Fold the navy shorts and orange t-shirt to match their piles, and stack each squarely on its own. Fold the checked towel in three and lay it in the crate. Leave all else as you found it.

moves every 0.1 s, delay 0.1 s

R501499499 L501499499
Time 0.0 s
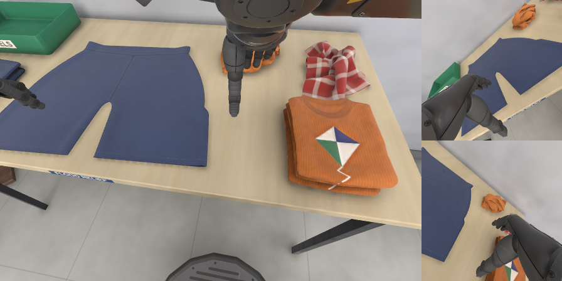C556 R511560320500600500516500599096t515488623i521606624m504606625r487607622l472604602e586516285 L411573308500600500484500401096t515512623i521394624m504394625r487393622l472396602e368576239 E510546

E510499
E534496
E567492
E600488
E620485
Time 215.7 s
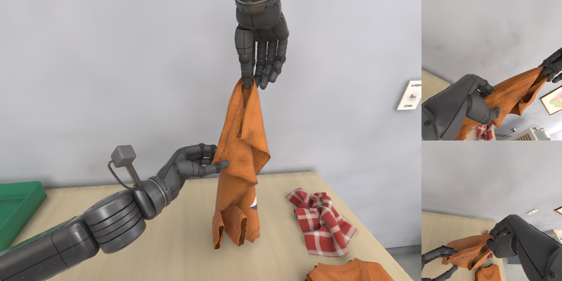C530 R518525351500600500541500591000t516546622i519560626m504553625r487550622l473552610e571494282 L506562343597500525525500403025t515473624i521433625m504433625r488434621l472432609e398593282 E494526

L501498501t500497500i500504500m500505500r500505500l500505500
L502499501t500496500i500505500m500505500l500506500
L502499501m500505500r500505500
L501499501t500496500i500505500m500505500r500505500l500505500
L501499501t500496500i500505500m500505500l500506500
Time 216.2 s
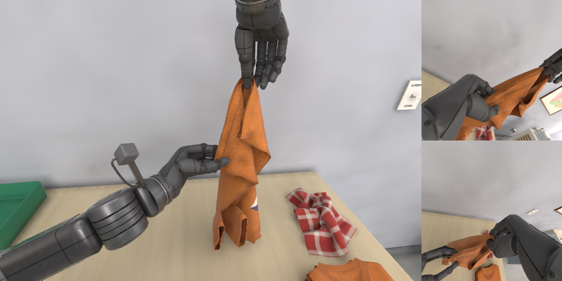C530 R518525351500600500541500591000t516546622i519560626m504553625r487550622l473552610e571494282 L506562344597500525525500403013t515468624i521439625m504441625r488441621l472440609e399593282 E494526

L502499501t500496500i500505500m500505500r500505500l500506500
Lt500496500i500505500m500505500r500505500l501506500
Lt499496500i500505500m500506500r500505500l501506500
L500499499t499496500i500505500m500506500r500505500
Lt500495500i500506500m500506500r500505500
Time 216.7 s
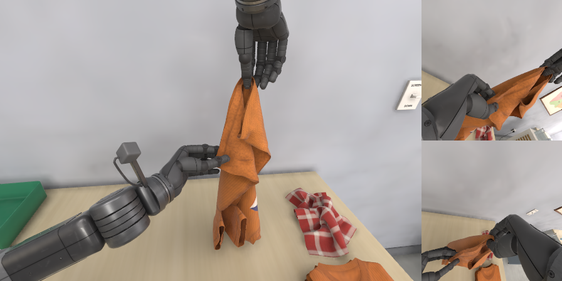C530 R518525351500600500541500591000t516546622i519560626m504553625r487550622l473552610e571494282 L507562345597500525525500403000t515463624i521446626m504449626r488448622l472449610e400593283 E494526

Lt500494500i500506499
Lt500493499i500506498
L500499499t501490497i499506498m500504498
Lt502478492i498512495m501507496
Lt504468485i497518492m501510494
Lt504465483i498520491m502511494
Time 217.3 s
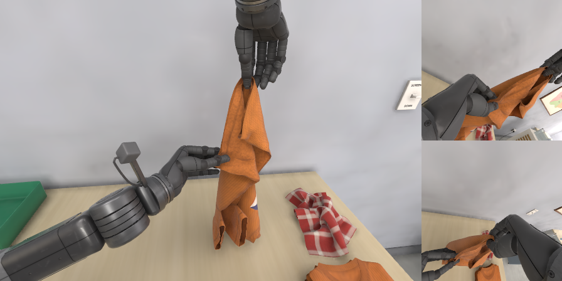C530 R518525351500600500541500591000t516546622i519560626m504553625r487550622l473552610e571494282 L506562345597500526526500403000t515462625i521449626m504451626r488453622l473451610e400593283 E494526

hold
hold
Li498520491
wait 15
L500499498
L500499497t504472488i498516493m503507496r500499500l500499500
L501499497t502489495i500501499m502497499r500496500l500495500
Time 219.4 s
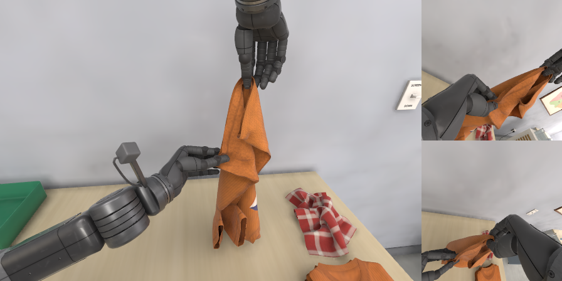C530 R518525351500600500541500591000t516546622i519560626m504553625r487550622l473552610e571494282 L506562345597500525525500403000t514461625i521449626m502452626r488453622l473450610e400593283 E494526

L501499497t500496499i499500499m501497499r500495500l500496499
L501499497t499504500i498493500m500491499r500490501l500493500
L500499497t500512500i498488499m500485499r500485501l500489500
Lt501517499i498482499m501481499r500489500l500486500
Lt500511499i499489499m500489500r500493499l499489500
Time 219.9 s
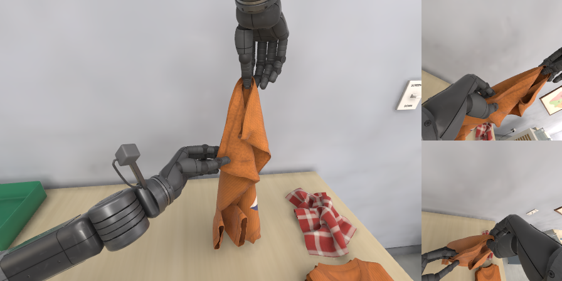C530 R518525351500600500541500591000t516546622i519560626m504553625r487550622l473552610e571494282 L507562344597500525525500403011t515466625i521440625m504439625r488440622l473440609e400593283 E494526

Lt500504500i500496500m500497500r500495499l500493500
Li501502500
Lm500502500
hold
hold
